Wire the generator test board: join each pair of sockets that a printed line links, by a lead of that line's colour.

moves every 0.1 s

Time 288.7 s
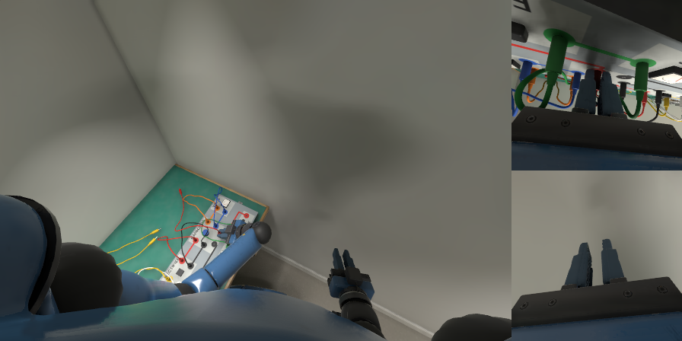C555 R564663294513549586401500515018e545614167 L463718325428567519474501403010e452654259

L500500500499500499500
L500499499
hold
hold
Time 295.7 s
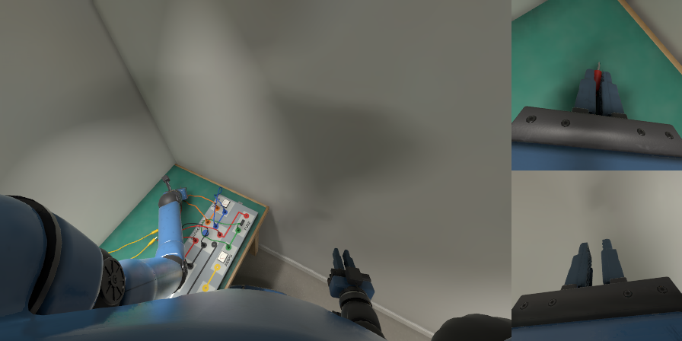C555 R564663293513549586401500515018e545614166 L405728382483575564597500526011e442652276

hold
L499488498498501499500
L499474497496502498500
L497463499492505497500
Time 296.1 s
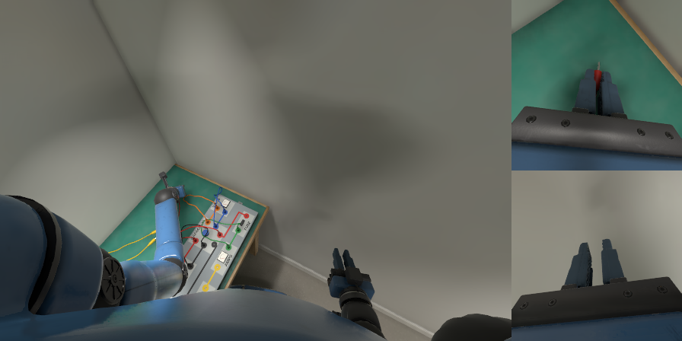C555 R564663293513549586401500515018e545614166 L405720381486578561597499524010e443652274

L494459499488509497500
L494460499488512500500
L497466497488514503500
L499473496489515506500
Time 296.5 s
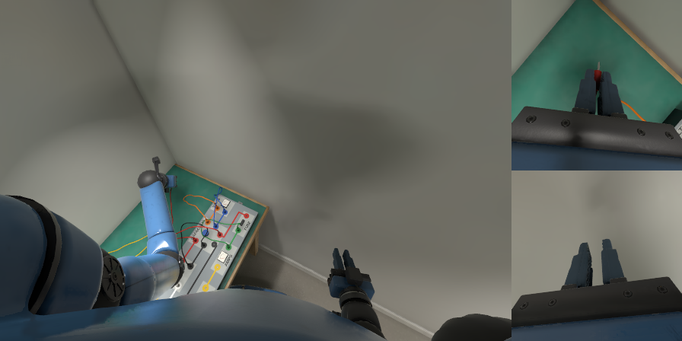C555 R564663293513549586401500515018e545614166 L403704380494588548600504505010e440651278

L500478496490515507500
L502481495491515508500
L505480494492515509500
L509479492493514510500
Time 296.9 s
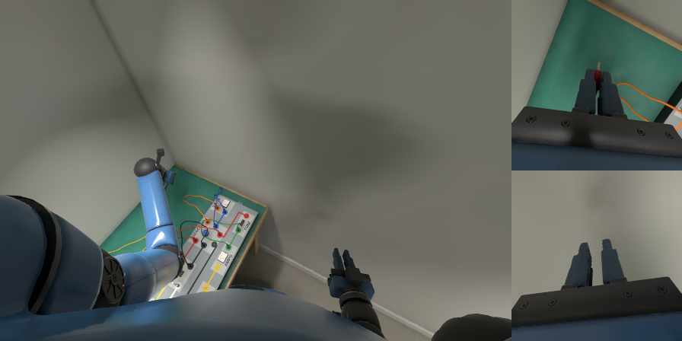C555 R564663293513549586401500515018e545614166 L405695377492592538597516481010e439650281

L511477492493514511500
L514478491493514511500
L517479491494514511500
L519482491494514511500
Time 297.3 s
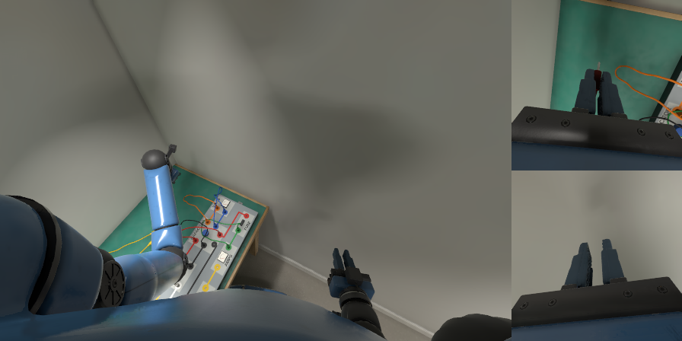C555 R564663293513549586401500515018e545614166 L411685373483594531586529459010e442651281

L519486491494513511500
L520491491494513511500
L521495491494514511500
L522496491493514511500
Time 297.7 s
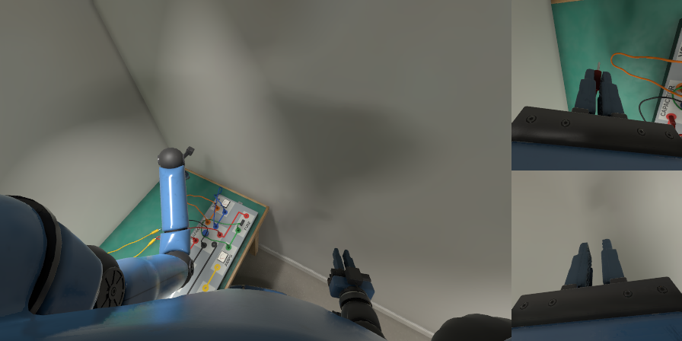C555 R564663293513549586401500515018e545614166 L421682369473593527570538439010e446652278

L522497491493514511500
L522496491493514511500
L522495492493513510500
L522495492493513510500
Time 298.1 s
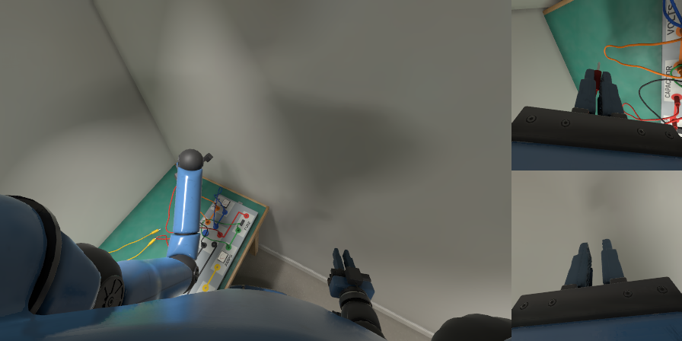C555 R564663293513549586401500515018e545614166 L431680365463590524549540422010e450652276

L522495491493514510500
L522495491493514510500
L523495491492513511500
L524495491492513511500
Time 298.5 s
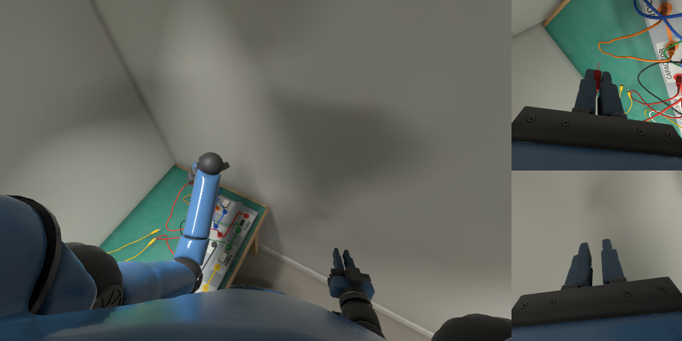C555 R564663293513549586401500515018e545614166 L441678361453586522524537410010e453652274

L524495491492514510500
L525497491492514510500
L526499491493513510500
L527502490493513510500
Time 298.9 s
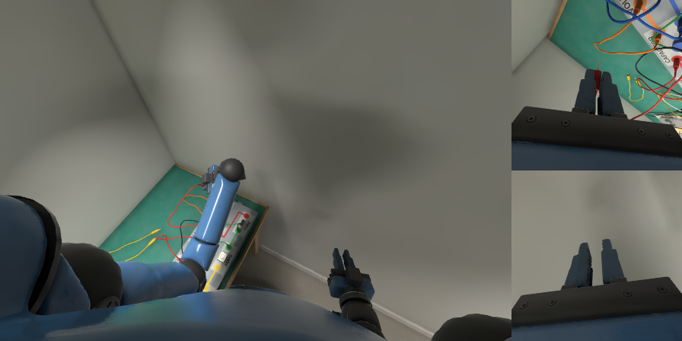C555 R564663293513549586401500515018e545614166 L452677357445580523500528404010e456653273

L528505490492514510500
L529508491492514510500
L529512491492513510500
L530517491492513510500
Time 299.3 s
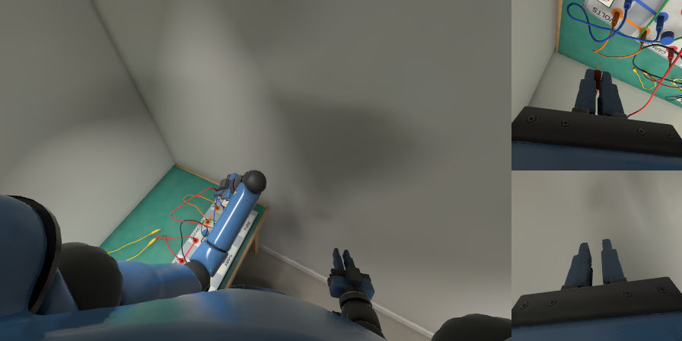C555 R564663293513549586401500515018e545614166 L465681353438574526476514404010e459653272

L532521491492514510500
L535526490493513509500
L536530489494511507500
L534534490496507504500
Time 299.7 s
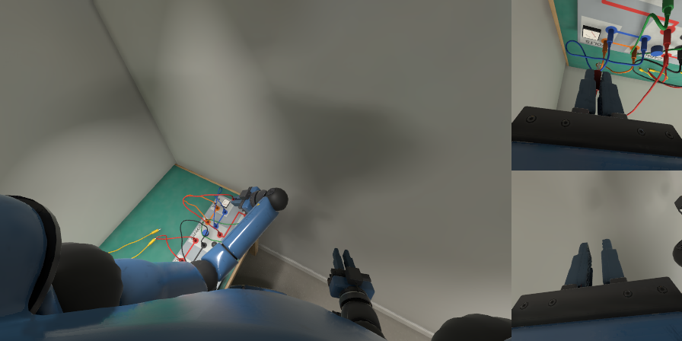C555 R564663293513549586401500515018e545614166 L481693349433568531458500409010e464652272

L531537491499503501500
L525536492500502499500
L518532494500502499500
L510526497
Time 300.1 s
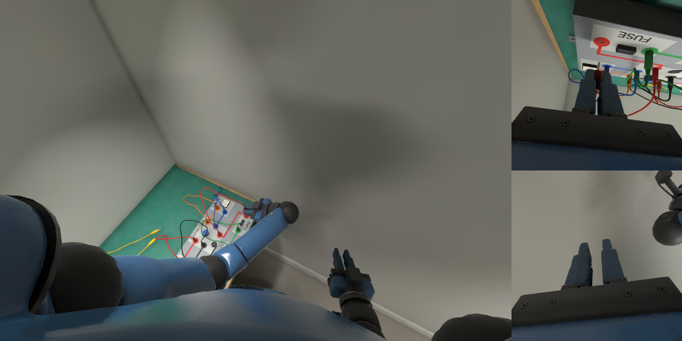C555 R564663293513549586401500515018e545614166 L490709346434568533455500411010e470650275

L503519498
L500510499
hold
hold
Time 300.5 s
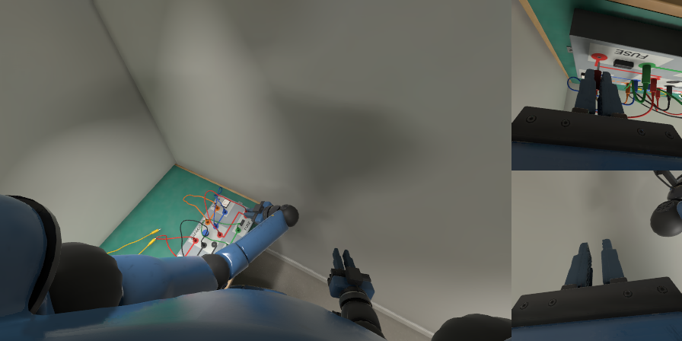C555 R564663293513549586401500515018e545614166 L491712345434568533455500411010e471649276

hold
hold
hold
hold
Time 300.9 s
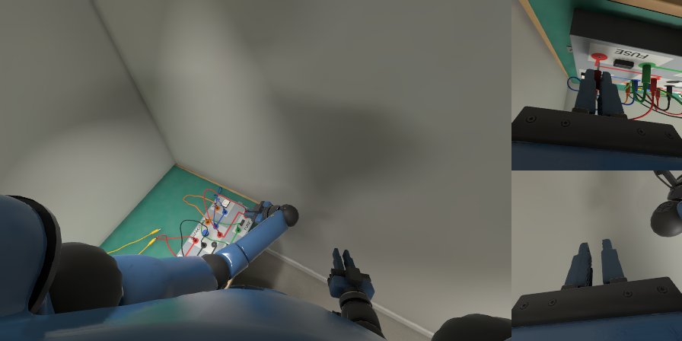C555 R564663293513549586401500515018e545614166 L491712345434568533455500411010e471649276

L500503501500500501500
L500505501501501501500
L501505500
L500505499500500500500
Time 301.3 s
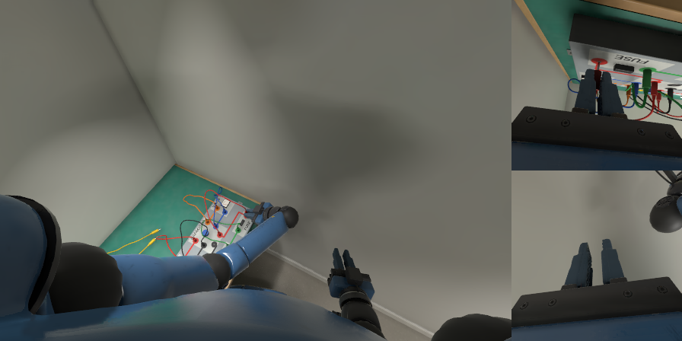C555 R564663293513549586401500515018e545614166 L491714346434567534455500411010e472649276

L500505500
L500504500
hold
L500502500
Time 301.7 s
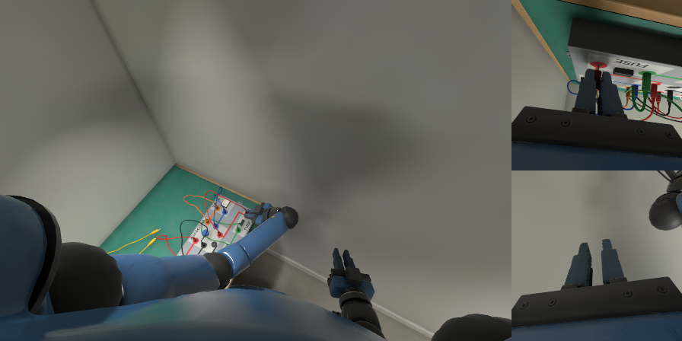C555 R564663293513549586401500515018e545614166 L491716346434567534455500411010e473649277

hold
hold
L500505500
L500510500499500499500
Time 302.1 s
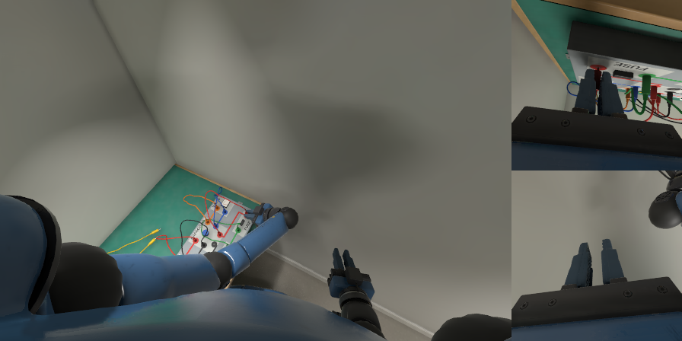C555 R564663293513549586401500515018e545614166 L491717346434567533455500411010e473649277

L499511500499500497500
L499510501498500496500
L499509501499500498500
L499508501500500500500
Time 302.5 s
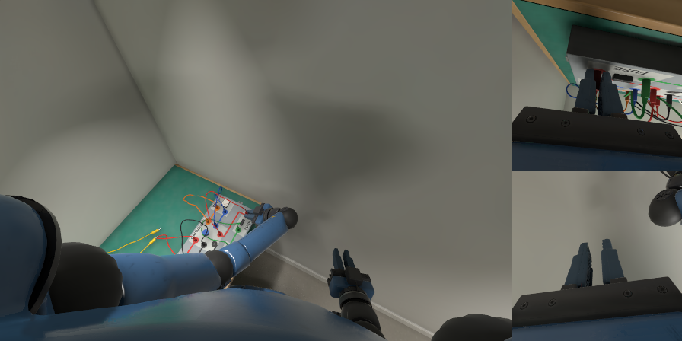C555 R564663294513548586401500515018e545614167 L491718347434567534455501411010e474648279

L499505500499501500500
L500501500
L500500500
hold
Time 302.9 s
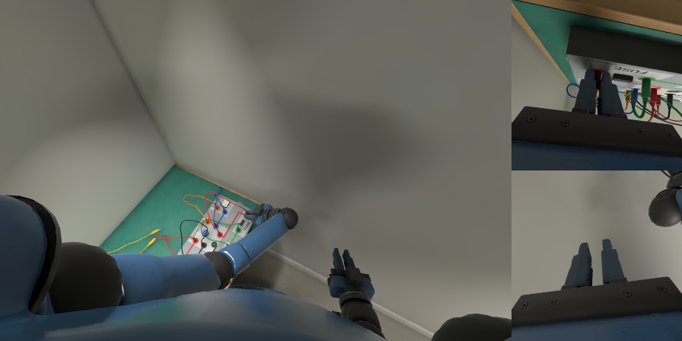C555 R564663293513549586401500515018e545614166 L491718345434567533455500411010e473649277

hold
L500500500500500500510
L500500500500500500508
hold
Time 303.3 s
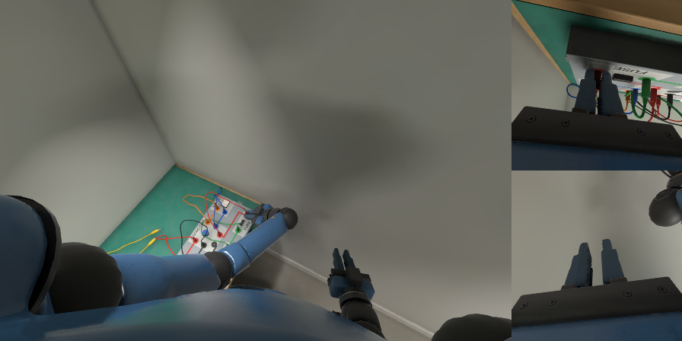C555 R564663293513549586401500515018e545614166 L491718346434567533455500411010e473649277

hold
hold
L500500500
L501498500
L505490497
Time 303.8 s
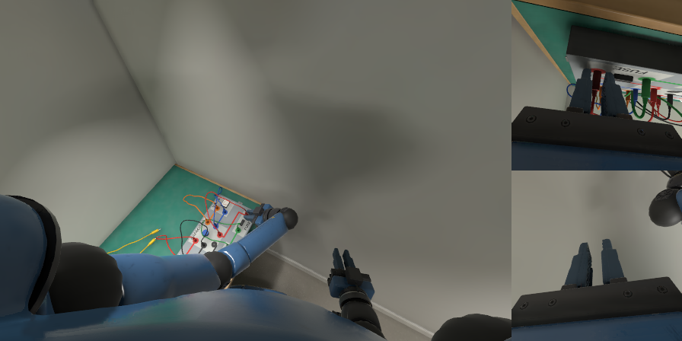C555 R564663293513549586401500515018e545614166 L491718346434567533455500411018e473649277

L510480495
L512468494
L509459496
L496460499501497496500
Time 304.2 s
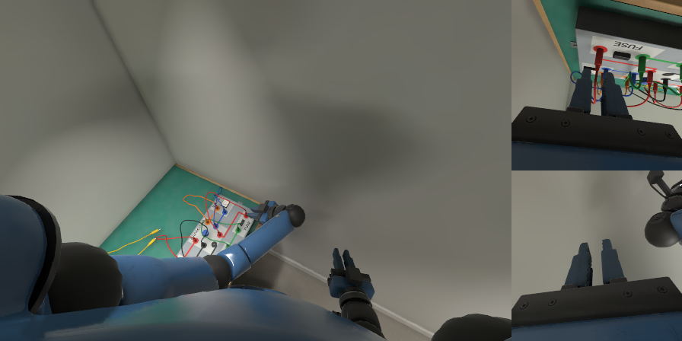C555 R564663293513549586401500515018e545614166 L495704343435568534454500411018e472649275

L482466502503494491500
L473474504504492487500
L469482505504490486500
L468485506504490486500
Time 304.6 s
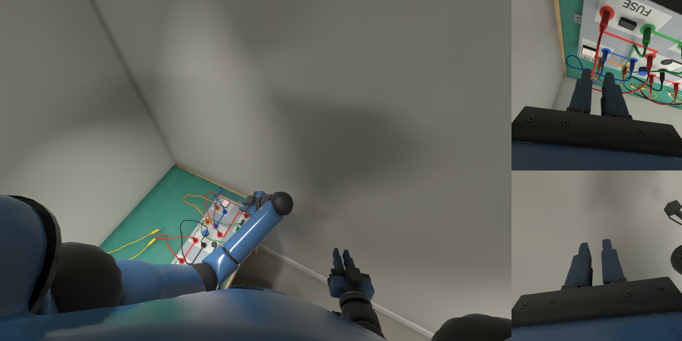C555 R564663293513549586401500515018e545614166 L485693345444577530466512407018e462652270

L468486506504490486500
L468487506503490486500
L469487505503490487500
L469487504503490487500
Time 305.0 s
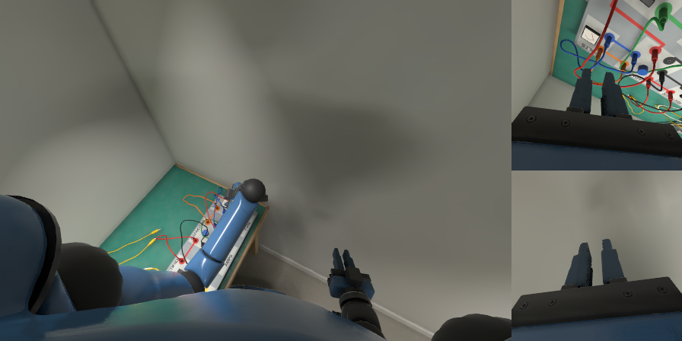C555 R564663293513549586401500515018e545614166 L471687347458587527484522404018e455654265

L470488504502490487500
L474490504501491489500
L479491503501493491500
L488495501501496495500
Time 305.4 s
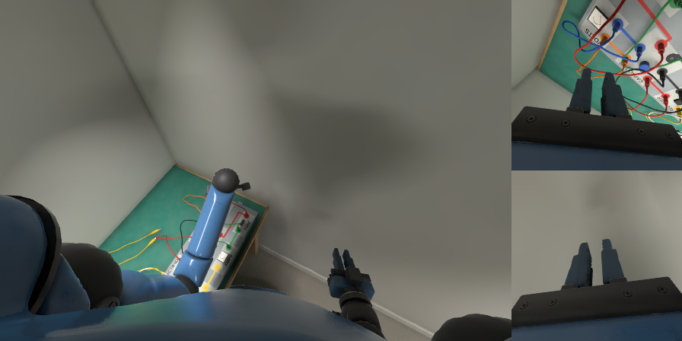C555 R564663293513549586401500515018e545614166 L460682349471592524501526403018e452654263

hold
hold
hold
B499500500
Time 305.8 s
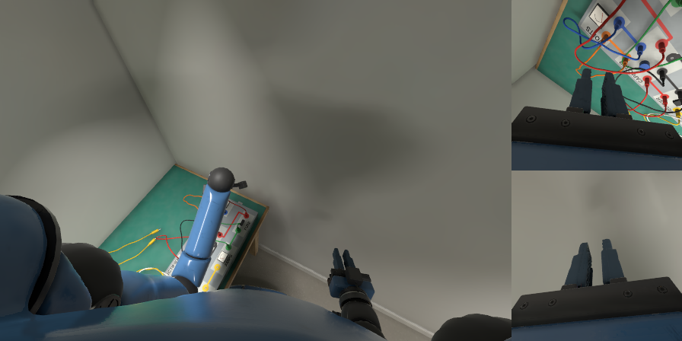C555 R564663293513549586401500515018e545614166 L459682349471593524503526404018e452654263

B492500500
B480500500
B466500500
B454500500
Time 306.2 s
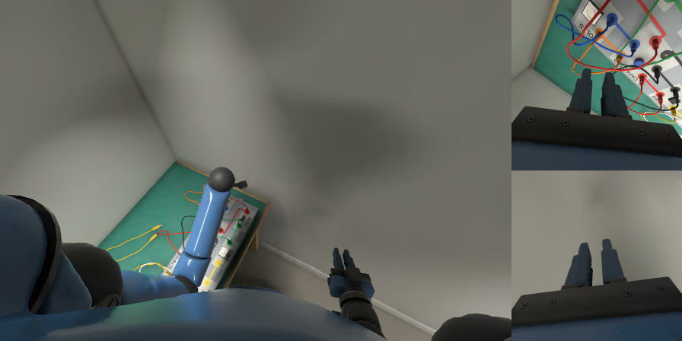C556 R564663292513549586401500515018e545614163 L459682347471593523503525403018e451654260

B445499499
B440499499
B440500500
B444500500
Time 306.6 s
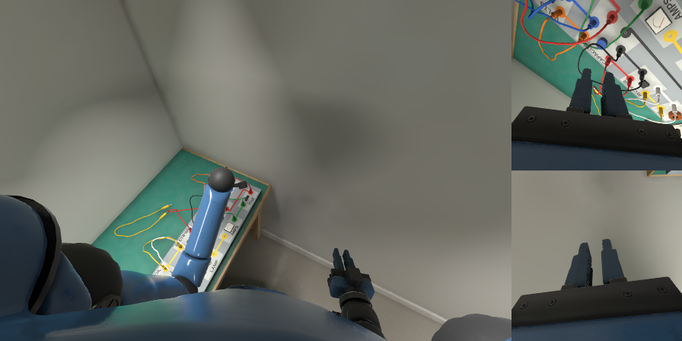C555 R564663294513548587401500515018e545614168 L459681349471593525503527404018e452654265

B450500499
B460499499
B472500500
B485500500
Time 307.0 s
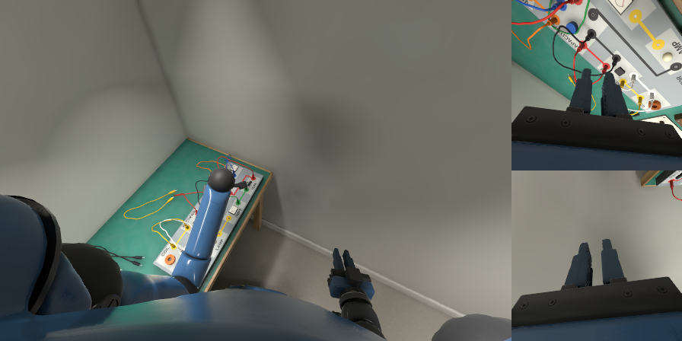C555 R564663294513548587401500515018e546614168 L459681349471593525503527404018e452654265

hold
hold
hold
hold
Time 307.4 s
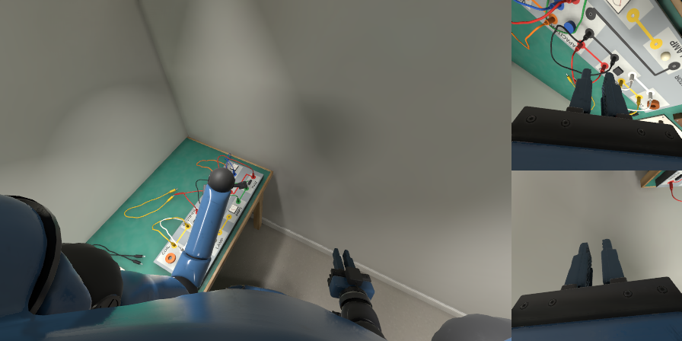C555 R564663293513549586401500515018e545614165 L459682348471593524503526403018e451654262

hold
hold
hold
hold
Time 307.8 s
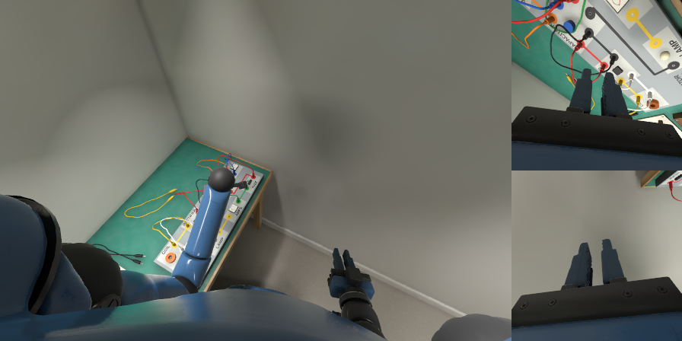C555 R564663294513549586401500515018e545614167 L459681349471593525503526404018e452654264

hold
hold
L489501502501497497500
L477502503503494493500
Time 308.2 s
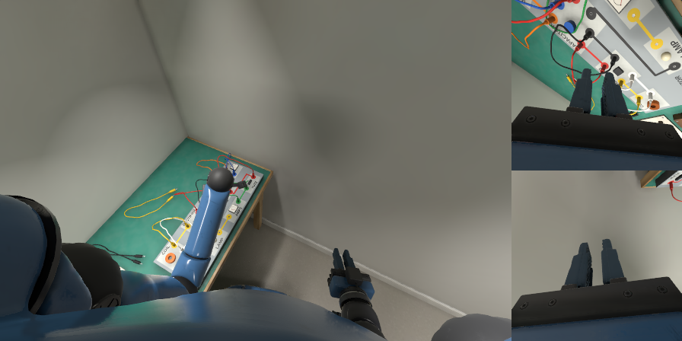C555 R564663293513549586401500515018e545614165 L458682349472593524503526404018e451654262

L467503504504492489500
L460504505505490487500
L457505506505489487500
L456506507505488486500
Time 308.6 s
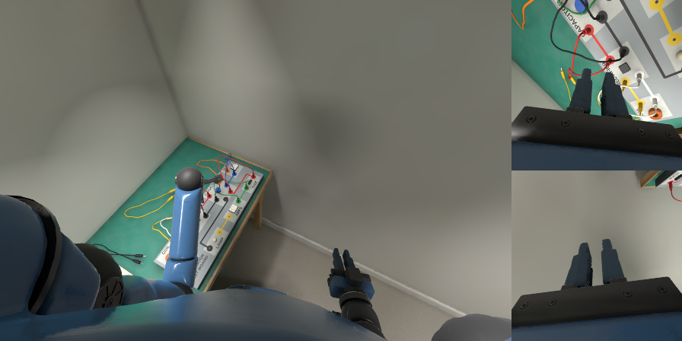C555 R564663293513549586401500515018e545614166 L441684352486595528524530408018e450654260

L456506507504488486500
L457507507504489486500
L457508506504489486500
L458509506504488486500
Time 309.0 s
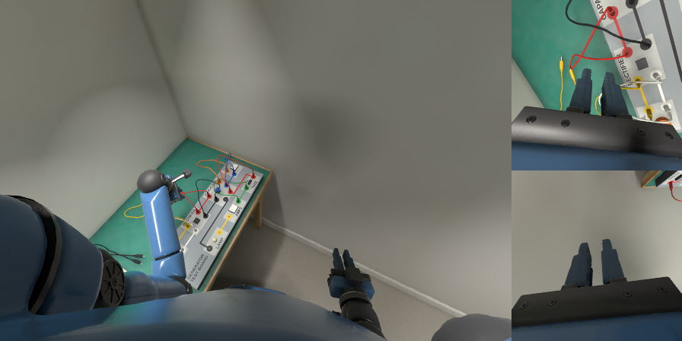C555 R564663293513549586401500515018e545614166 L421687354503594533546528416018e447654263

L459512508503488485500
L461515511503489485500
L465520513503490485500
L468525515503490485500
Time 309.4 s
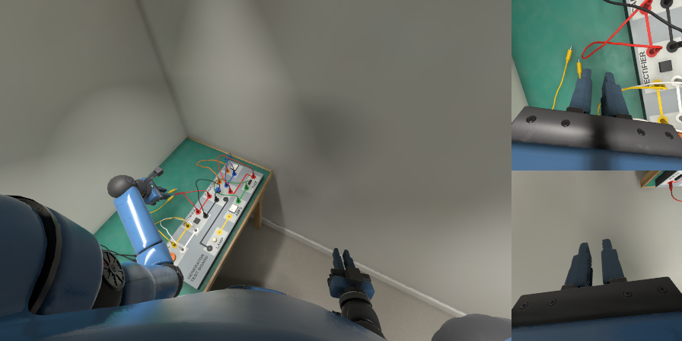C555 R564663293513549586401500515018e545614166 L404694359519590539565518427018e439652271

L473533516503490485500
L477539515503491485500
L484541512503492487500
L490538510503493490500
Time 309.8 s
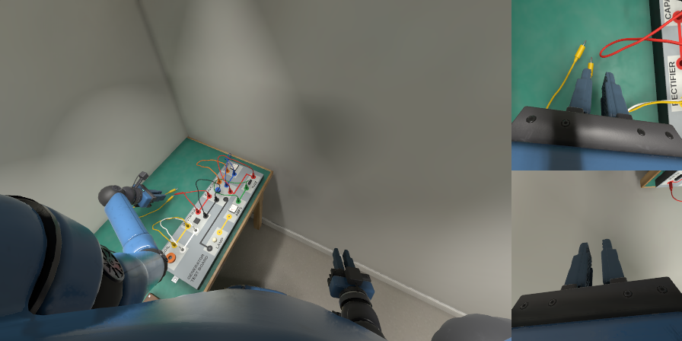C555 R564663293513549586401500515018e545614166 L394708365532583546577506436018e428649280

L495532506502495493500
L498525503502496495500
L500514501
hold
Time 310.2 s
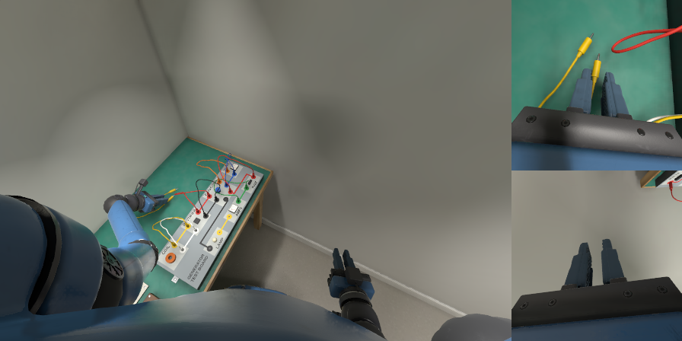C555 R564663293513549586401500515018e545614166 L392721367537578551581500442018e423646284

hold
hold
L504506505502502498500
L507512510505503496500
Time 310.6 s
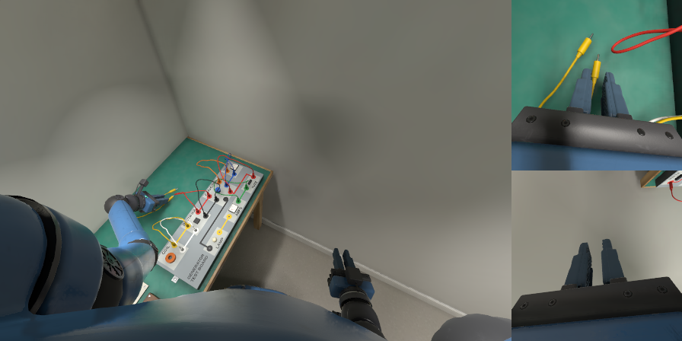C555 R564663293513549586401500515018e545614166 L393722368538577552581500441018e422645285

L507512510504502497500
L506510507502501498500
L504507505
L503505503
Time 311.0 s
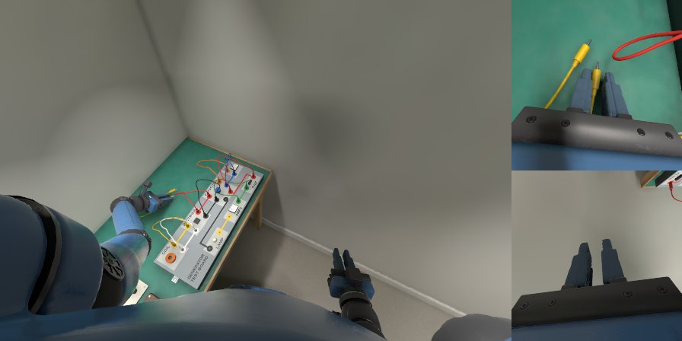C555 R564663293513549586401500515018e545614166 L395727371542573554579499439018e418641290

hold
hold
hold
L501501500500500500481
hold
